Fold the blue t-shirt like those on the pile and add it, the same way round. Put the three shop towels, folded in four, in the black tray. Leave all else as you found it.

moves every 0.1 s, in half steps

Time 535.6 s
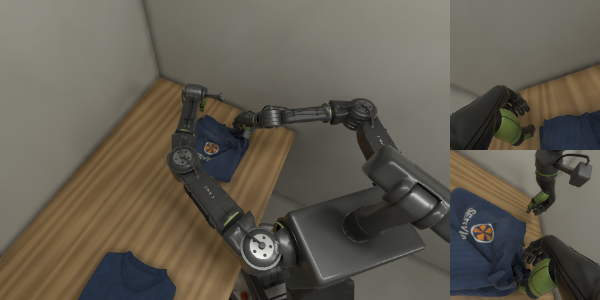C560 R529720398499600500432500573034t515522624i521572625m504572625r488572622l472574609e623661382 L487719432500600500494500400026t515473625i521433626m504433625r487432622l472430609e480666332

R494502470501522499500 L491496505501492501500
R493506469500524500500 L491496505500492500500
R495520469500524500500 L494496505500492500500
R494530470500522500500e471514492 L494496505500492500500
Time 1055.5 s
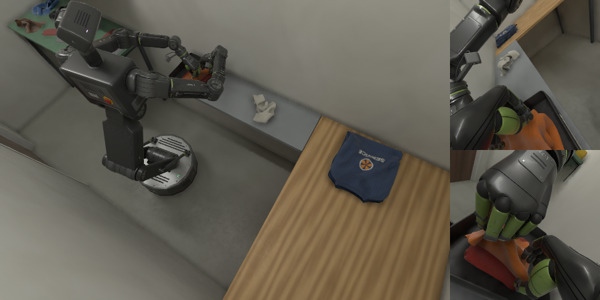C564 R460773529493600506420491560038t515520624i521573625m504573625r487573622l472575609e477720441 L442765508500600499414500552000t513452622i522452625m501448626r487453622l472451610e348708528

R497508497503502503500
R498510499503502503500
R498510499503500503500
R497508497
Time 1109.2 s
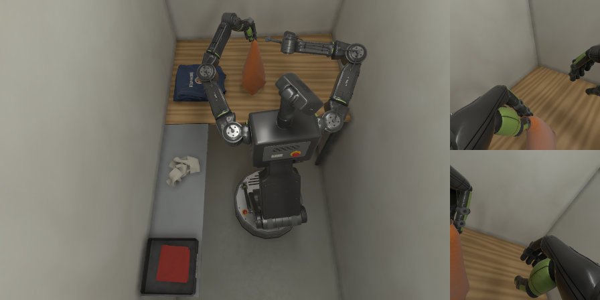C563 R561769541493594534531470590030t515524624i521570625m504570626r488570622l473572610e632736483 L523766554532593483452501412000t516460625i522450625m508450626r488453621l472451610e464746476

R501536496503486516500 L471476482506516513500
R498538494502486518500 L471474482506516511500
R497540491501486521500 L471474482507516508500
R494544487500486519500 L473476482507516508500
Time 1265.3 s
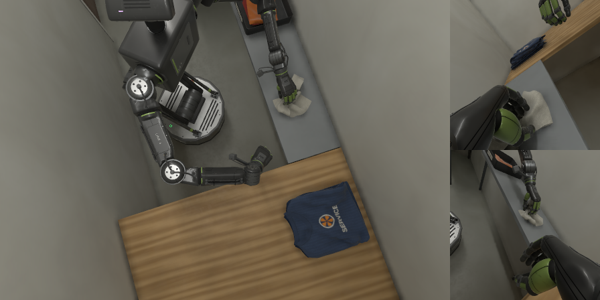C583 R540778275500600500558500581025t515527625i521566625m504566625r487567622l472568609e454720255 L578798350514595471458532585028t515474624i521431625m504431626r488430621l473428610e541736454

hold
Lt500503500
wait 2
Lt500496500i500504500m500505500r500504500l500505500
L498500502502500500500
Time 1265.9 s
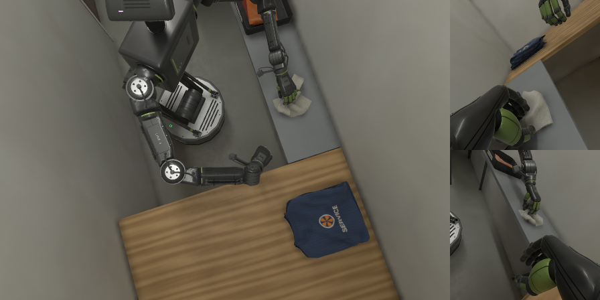C583 R540778275500600500558500581025t515527625i521566625m504566625r487567622l472568609e454720255 L578798350514595471458532585029t515475624i521431625m504432626r488431621l473430610e541736454

L498502504t500496500i500505500m500506500r500504500l500505500
L496500504502500502500t500496500i500505500m500506500r500504500l500505500
L496502504502500502500t500496500i500505500m500506500r500504500l500506500
Lt500497500i500505500m500506499r500504500l500506500
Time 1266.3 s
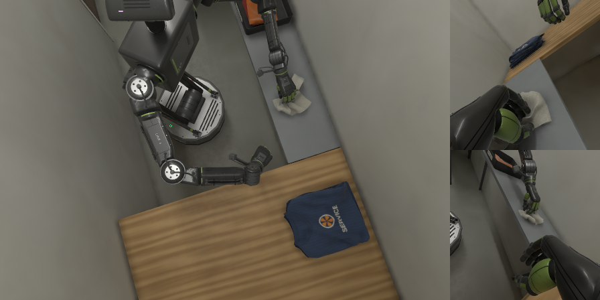C583 R540778276500600500558500582025t515527625i521566625m504566625r487567622l472568609e454720255 L578799350513595473457530585014t515468624i521439625m504441626r488438621l473438610e541735454

L498500502502500500500t500496500i500505500m500506499r500504500l500506500
L498502504i500505500m500505500r500504500l500506500
L498502504502500502500t500496500i500506500m500505500r500504500l500506500
L496502504502500502500t500496500i500506500m500505500r500505500l500506499
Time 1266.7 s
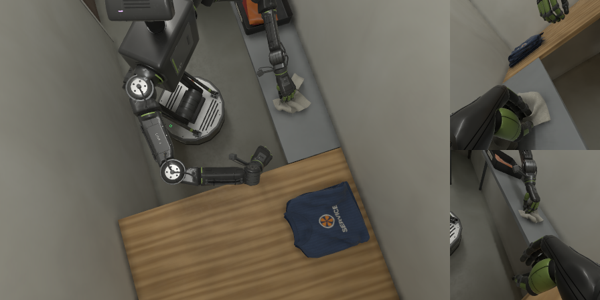C583 R540778275500600500558500581025t515527625i521566625m504566625r487567622l472568609e455720255 L578799351512596475457528586005t515465624i521444626m504447626r488443621l473446610e542735453

Lt500496500i500506499m500506499r500505500l500506499
Lt500495500i500507499m500506500r500505500
Lt500494500i500506499r500505500
Li499506499m500502499r500505500l500501500
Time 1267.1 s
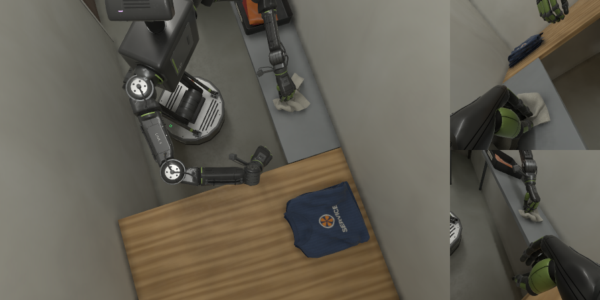C583 R540778275500600500558500581025t515527625i521566625m504566625r487567622l472568609e455720255 L577799351513596475457528586000t514464626i522448626m504449627r488449622l473450609e542735453

Lt502483494i498510496m500507496r500505500
Lt504470487i498517493m501511494
Lt506461480i498522490m501514493
Lt506461480
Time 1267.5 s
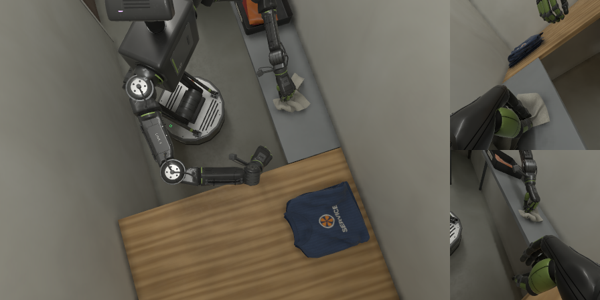C583 R540778275500600500558500581025t515527625i521566625m504566625r487567622l472568609e455720255 L577799351512596475457528586000t514463625i519450625m506450627r488452622l473451609e542735453

hold
hold
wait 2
L498492502502500502500
L498478502504500502500
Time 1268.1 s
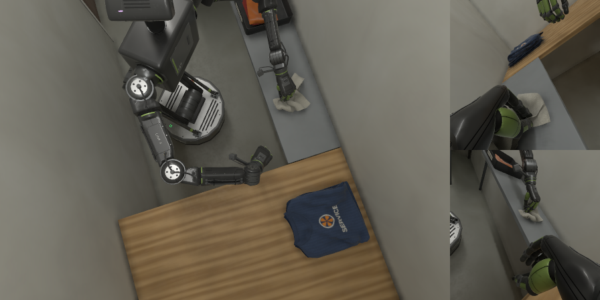C583 R540778276500600500558500582025t515527625i521566625m504566625r487567622l472568609e455720255 L577798351512596476457527586000t514463625i520450625m507450627r488452622l473451609e542734453

L500462500504500502500
L500452500506500502500
L500444500506500502500
L500438500504500502500
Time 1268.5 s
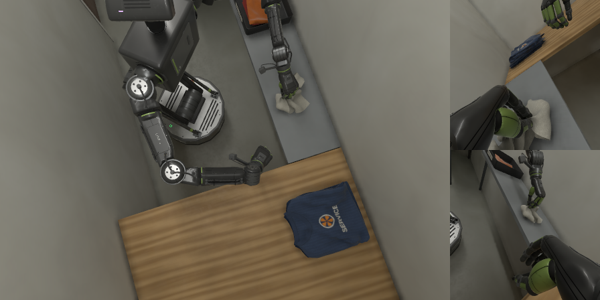C583 R540778275500600500558500582025t515527625i521566625m504566625r487567622l472568609e454720255 L578790351511597479457523587000t515463625i520450625m507450627r488452622l473451609e544727453

L504438502504502502500
L506438502
L506438502502502502500e506456498
L506438502504502504500i498521490
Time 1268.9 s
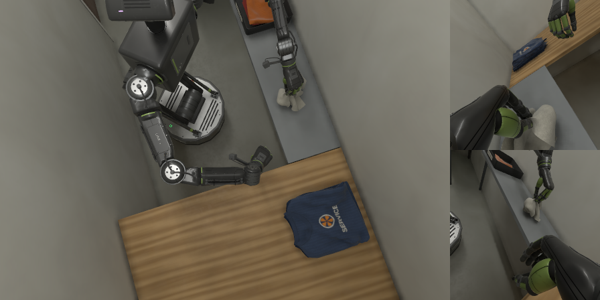C583 R540778275500600500558500581025t515527625i521566625m504566625r487567622l472568609e454720255 L579775351509598482458520588000t515463625i521450626m507450627r488452622l473451609e545718454

L506436502504502502500
L504438502504502502500
L502438502504502502500
L500436502
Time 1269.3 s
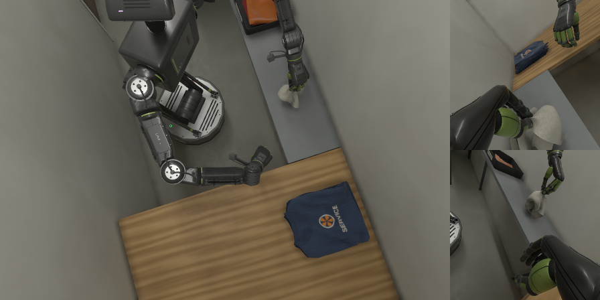C583 R540778275500600500558500581025t515527625i521566625m504566625r487567622l472568609e454720255 L580762352507599484459517589000t515463625i522450626m507450627r488452622l473451609e545711454

L500438500502502500500
L500438500502502502500
L498438500502502502500e500468494
L498436500502502500500
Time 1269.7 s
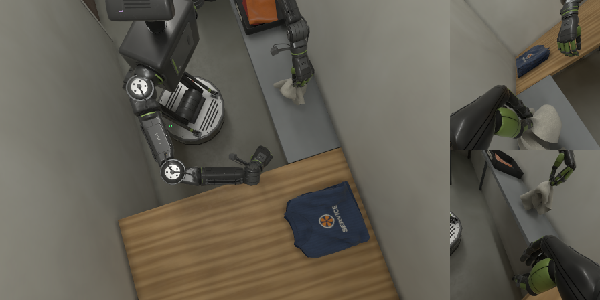C583 R540778276500600500558500582025t515527625i521566625m504566625r487567622l472568609e454720255 L580749351506599486460515590000t515463625i522450626m507450627r488452622l473451609e545705453

L498436500502502500500
L498438502
L500438502502502500500
L500438502
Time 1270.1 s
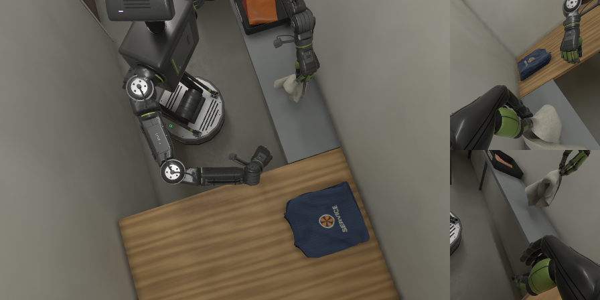C583 R540778276500600500558500582025t515527625i521566625m504566625r487567622l472568609e454720255 L580738351506599487461514591000t515462625i522450626m507450627r488452622l473451609e545700452

L498438500502502502500
L498438502
L496438500500502500500e498472488
L496438500e496470490
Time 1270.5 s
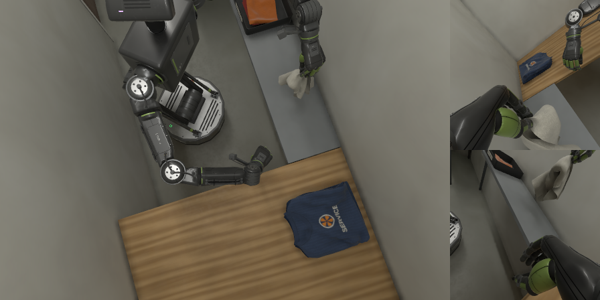C583 R540778275500600500558500581025t515527625i521566625m504566625r487567622l472568609e454720255 L580723351505599487462513592000t515462625i522450626m507450627r488452622l473451609e545694450

L496438500
L494438500
L492438500
L492440500500502500500
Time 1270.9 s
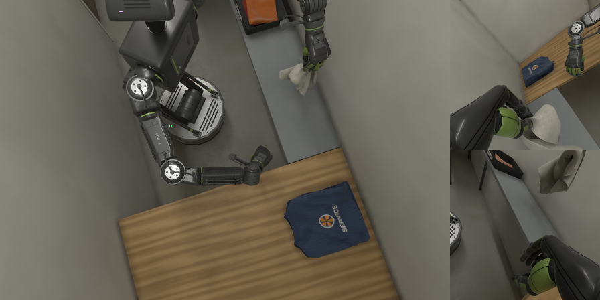C583 R540778275500600500558500581025t515527625i521566625m504566625r487567622l472568609e454720255 L579710351505599487462514592000t515462625i522450626m507450627r488452622l473451609e544689448

L492442500
L492450500
L494458502
L494470502e496480490
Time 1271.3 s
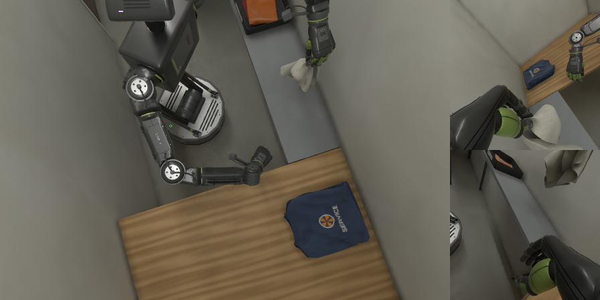C583 R540778275500600500558500581025t515527625i521566625m504566625r487567622l472568609e454720255 L578701351505599487463513592000t515462625i522450626m507450627r488452622l473451609e543685445

L496482502
L498492502
hold
hold
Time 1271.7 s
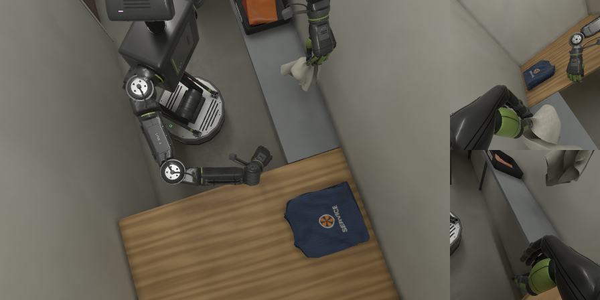C583 R540778275500600500558500581025t515527625i521566625m504566625r487567622l472568609e454720255 L578699350505599487463513592000t515462625i522450626m507450627r488452622l473451609e543683445

hold
hold
R498490502 L498490502
R498476502e502482502 L498476502e500480496
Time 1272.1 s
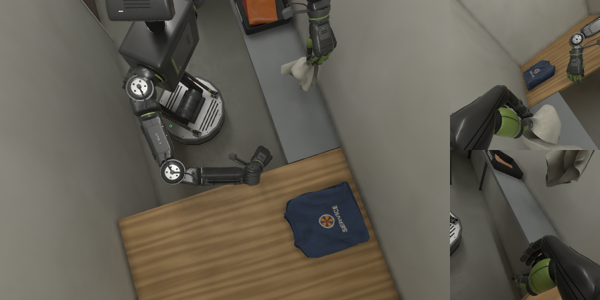C583 R540777276500600500558500581025t515527625i521566625m504566625r487567622l472568609e454720255 L578698350505599487463513592000t515462625i522450626m507450627r488452622l473451609e543682445

R498460502e504464502 L498460502e500464496
R500450502e504456502 L498450502e500456496
R498454502e504460502 L498454502e502460496
R498462502e504462502 L498462502e502462498
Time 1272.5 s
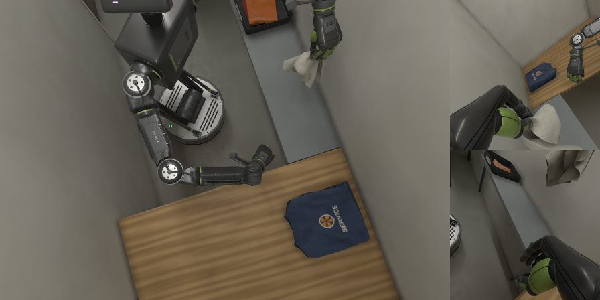C583 R540767276500600500558500581025t515527625i521566625m504566625r487567622l472568609e454711255 L578688350505599487463514592000t515462625i522450626m507450627r488452622l473451609e542674445

R498480502e504474502 L498480502e502476500
hold
hold
hold
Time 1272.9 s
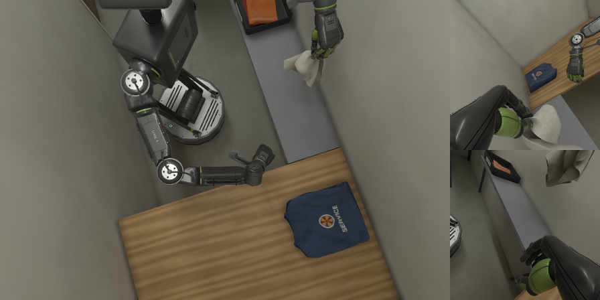C583 R540766276500600500558500582025t515527625i521566625m504566625r487567622l472568609e454708255 L578687350505599487463513592000t515462625i522450626m507450627r488452622l473451609e543671445

hold
hold
hold
hold
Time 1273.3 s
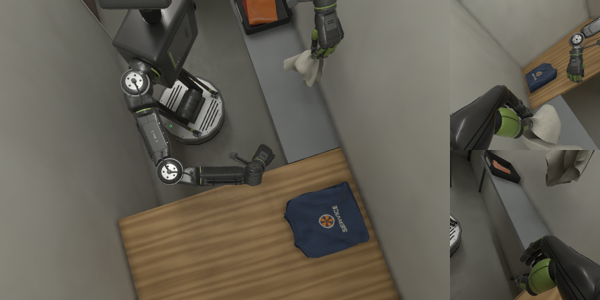C583 R540766276500600500558500581025t515527625i521566625m504566625r487567622l472568609e454708255 L578687350505599487463513592000t515462625i522450626m507450627r488452622l473451609e543671445

hold
hold
R500494504502504502500t500496499i500504500m500504500r500504500l500504500
R504492506506508504500
R508488508508512506500t500497500
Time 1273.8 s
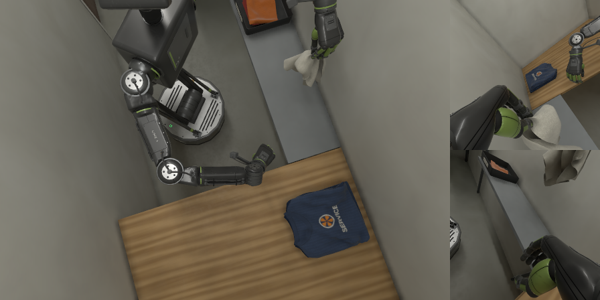C583 R541766276499600502560499580030t515524624i521569625m504570625r487570622l472571609e455708256 L578687350505599487463513592000t515462625i522450626m507450627r488452622l473451609e543671445

R510488510510514508500
R514486512512516510500
R514486514512518512500
R514484516512520512500
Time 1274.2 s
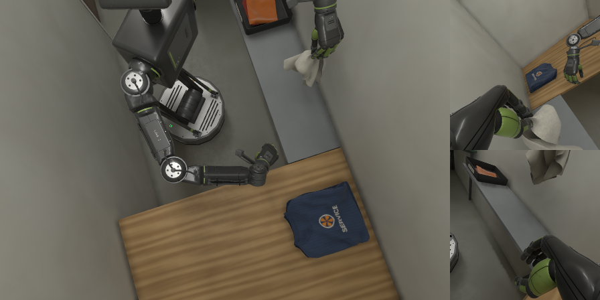C583 R544763278492599511569498572032t515523624i521570625m504570625r487571622l472572609e458707257 L578687350505599487463513592000t515462625i522450626m507450627r488452622l473451609e543671445

R514484516514520512500
R514484516514518510500
R514486516512518510500
R514486516512520510500
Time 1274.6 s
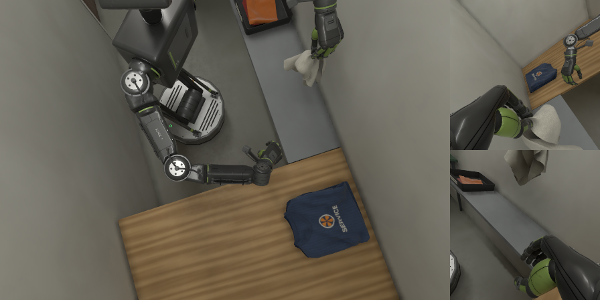C583 R547760282486596522579498561032t515523624i521570625m504570625r487571622l472572609e461707258 L578687350505599487463513592000t515462625i522450626m507450627r488452622l473451609e543671445

R514486516514520512500
R514486516514520512500
R514486518514518510500
R514486518514518508500
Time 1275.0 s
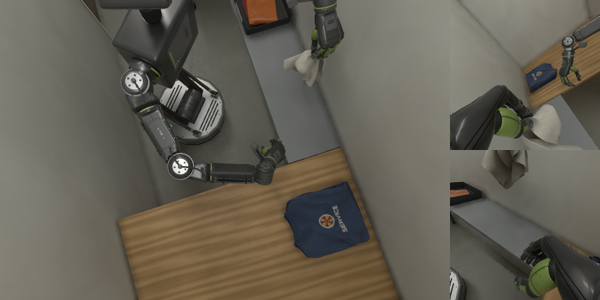C583 R550758286482592535587499549032t515523624i521570625m504570625r487571622l472572609e464707260 L578687350505599487463513592000t515462625i522450626m507450627r488452622l473451609e543671445

R512488516516518506500
R512488516518518504500
R512488518518518504500
R512488520518518504500e502502502
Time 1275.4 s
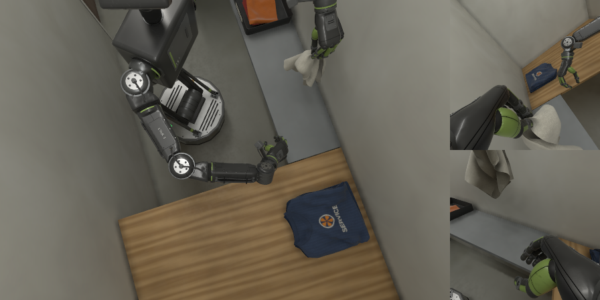C583 R553756289483587547593497538032t515523624i521570625m504570625r487571622l472572609e464709260 L578687350505599487463513592000t515462625i522450626m507450627r488452622l473451609e543671445

R510488520520516502500
R512488520520516502500
R512490520520518502500
R512488522518518502500
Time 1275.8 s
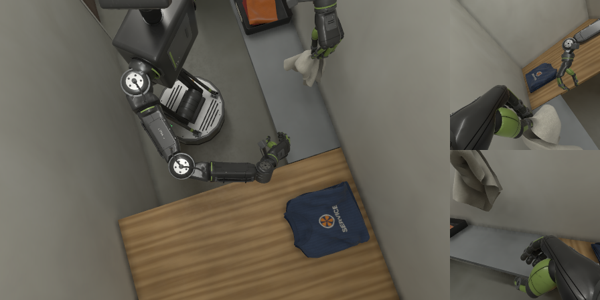C583 R557753294489577562597495523032t515523624i521570625m504570625r487571622l472572609e464710260 L578687350505599487463513592000t515462625i522450626m507450627r488452622l473451609e543671445

R510490522518518502500
R510488524520516502500
R510490524520516502500
R510490524520518502500
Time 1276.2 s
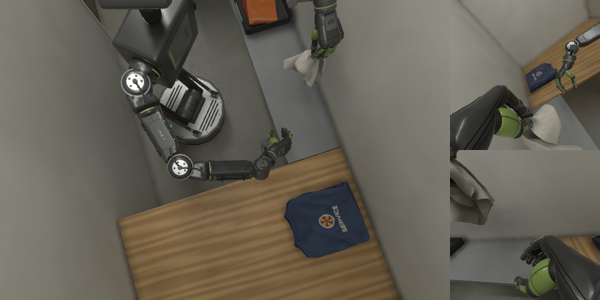C583 R560751299497567574599494510032t515523624i521570625m504570625r487571622l472572609e462713260 L578687350505599487463513592000t515462625i522450626m507450627r488452622l473451609e543671445

R510490524520518502500
R510490526520516502500
R512490526518516502500
R512490526518518502500
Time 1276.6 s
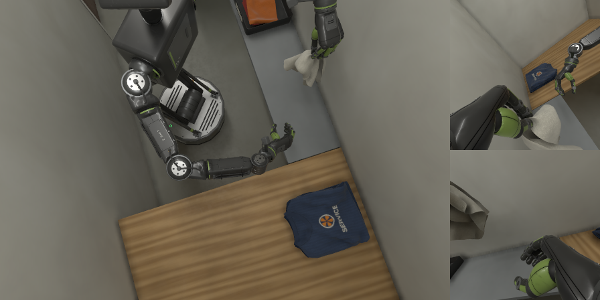C583 R563749305505556583600496496032t515523624i521570625m504570625r487571622l472572609e461715260 L578687350505599487463513592000t515462625i522450626m507450627r488452622l473451609e543671445

R510490526520518502500
R508492524518516502500
R508492522516514502500
R506494520512512502500
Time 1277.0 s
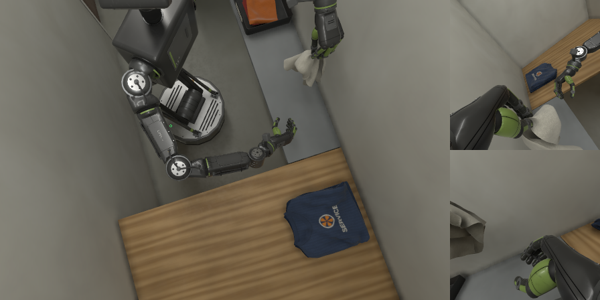C583 R566747310515545588599499484032t515523624i521570625m504570625r487571622l472572609e460718260 L578687351505599487463513592000t515462625i522450626m507450627r488452622l473451609e543671445

R504494516510508502500
R502496508
hold
hold
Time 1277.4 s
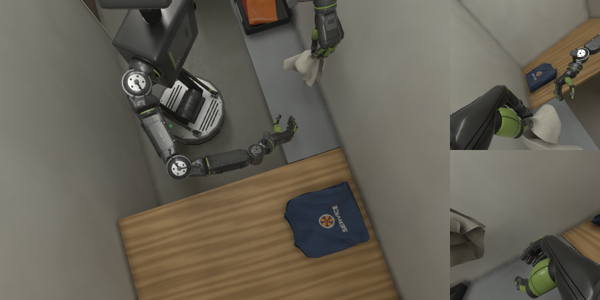C583 R567746312518541590598500480032t515523624i521570625m504570625r487571622l472572609e460718260 L578687350505599487463513592000t515462625i522450626m507450627r488452622l473451609e543671445

hold
hold
R500496506504502498500
R504492508508502498500
R508490512510500498500
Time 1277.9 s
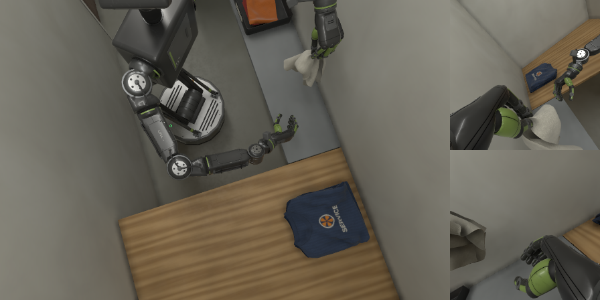C583 R568745313519537591598500480032t515523624i521570625m504570625r487571622l472572609e460719260 L578687350505599487463513592000t515462625i522450626m507450627r488452622l473451609e543671445

R512488514512500498500e512528516
R514488516516500496500e514540522
R514488516518500496500e514540524
R514486516518500496500e516536524
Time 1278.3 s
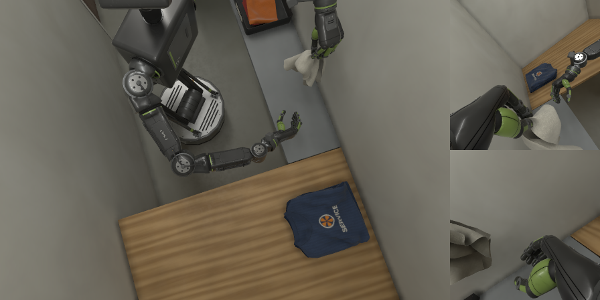C583 R571743316519527594598500480032t515523624i521570625m504570625r487571622l472572609e462726264 L578687351505599487463513592000t515462625i522450626m507450627r488452622l473451609e543670445

R514486518518500496500
R516488518518500496500
R516486518518500496500
R514486516518500496500e516534532
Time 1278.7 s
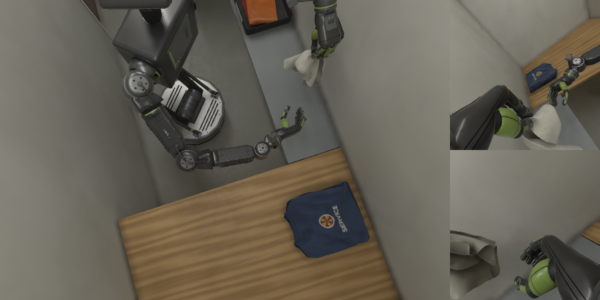C583 R575740320520512597598500480032t515523624i521570625m504570625r487571622l472572609e465732269 L578687351505599487463513592000t515462625i522450626m507450627r488452622l473451609e543671445

R514488516518500496500e516536534
R514488518518502496500e518532534
R514486518518502496500e518528534
R514486516518500496500e518524534
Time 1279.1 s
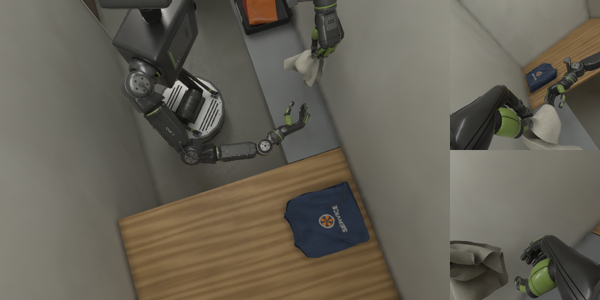C583 R579737323520498598598500480032t515523624i521570625m504570625r487571622l472572609e468739276 L578687351505599487463513592000t515462625i522450626m507450627r488452622l473451609e543670445

R512490514516500496500e518522532
R508490512512500496500e514518528
R504492508508500498500e510514524
R502494504
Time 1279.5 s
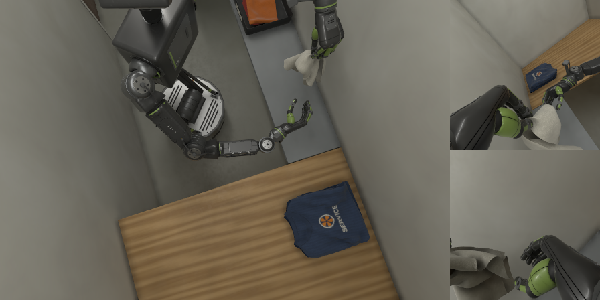C583 R581735325520490597598500480032t515523624i521570625m504570625r487571622l472572609e471743281 L578687351505599487463514592000t515462625i522450626m507450627r488452622l473451609e543671445

R500496502502500500500
hold
R496498500
Rt500503500i500497500m500497500r500497500l500498500
R496496504502500500500t501507499i500498500m500499500
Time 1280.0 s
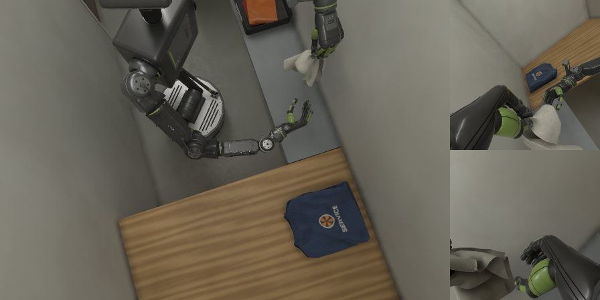C583 R581735325520490597598500480031t515524624i521570625m504570625r487570622l472572609e471743282 L578687351505599487463513592000t515462625i522450626m507450627r488452622l473451609e543671445

R498496510504498498500t500503500i500498500m500498500
R498496514508496498500t500507499i500497500m500498500e510514524
R498496516510496498500t500499500i500501500m500501500e510516528
R500494520510496498500t500498500i500500501m500499500e512512526
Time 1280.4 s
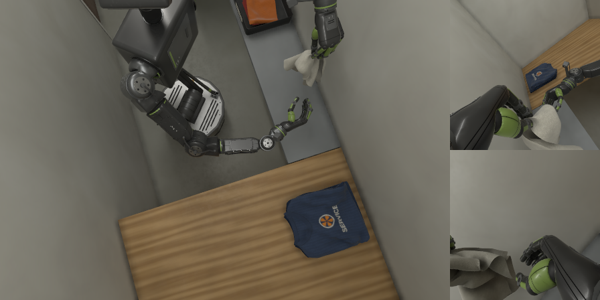C583 R581734328518484597598500482022t515530624i521567625m504568625r487568622l472570609e472746285 L578687351505599487463513592000t515462625i522450626m507450627r488452622l473451609e543671445

R500494520512494498500i500501500
R498496522512494498500i500499500m500499500
R498494522512494498500
R500492522
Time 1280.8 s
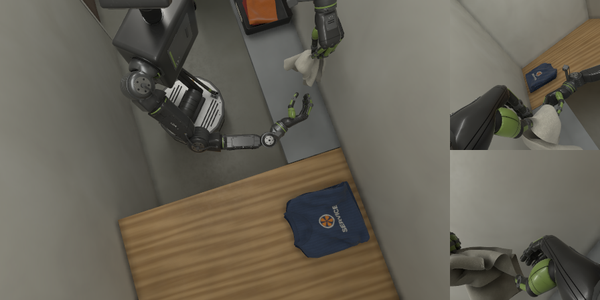C583 R581733332514476596599500486025t515527624i521567625m504567625r487568622l472570609e475748290 L578687351505599487463513592000t515462625i522450626m507450627r488452622l473451609e543671445

R500492522504498500500
R500492520
R498492520
R500492522
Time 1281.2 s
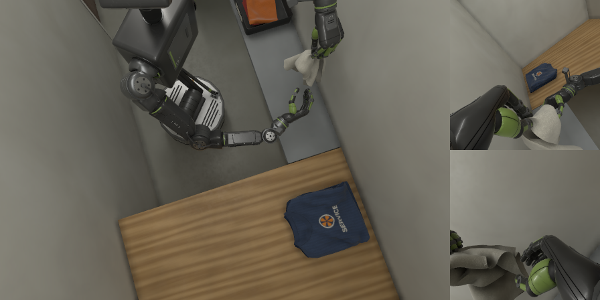C583 R582732337513474596599500487025t515527624i521567625m504567625r487568622l472570609e475748292 L578687351505599487463514592000t515462625i522450626m507450627r488452622l473451609e543671445

R500492522
R500492520
R500492520
R500492518
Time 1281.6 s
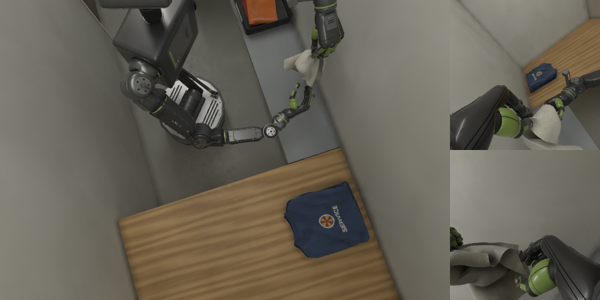C583 R582731341513474596599500487025t515527624i521567625m504567625r487568622l472570609e476749294 L578687351505599487463514592000t515462625i522450626m507450627r488452622l473451609e543671445

R500492516
R500492514
R498494510
hold
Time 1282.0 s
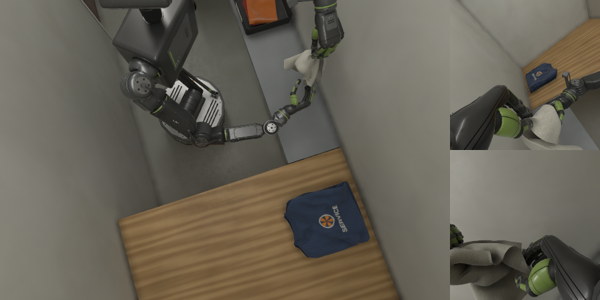C583 R583730345513474596599500487025t515527624i521567625m504567625r487568622l472570609e477749295 L578687351505599487463514592000t515462625i522450626m507450627r488452622l473451609e543671445

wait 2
R498498500
Rt500504500i500495500m500495500r500495500l500495500
hold
Rt500504500i500494500m500495500r500495500l501495500
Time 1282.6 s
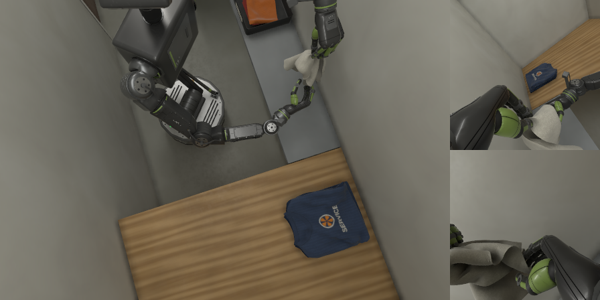C583 R583730345513474596599500487018t515530624i521563626m504563625r487563622l472566609e477749295 L578687351505599487463514592000t515462625i522450626m507450627r488452622l473451609e543671445

Rt500503500i500494500m500495500r500495500l501495500
Rt500503500i500494500m500495500r500495500l500495500
Rt500503500i500494500m500495500r500495500l500496500
Rt500504500i500494500m500495500r500495500l500496500
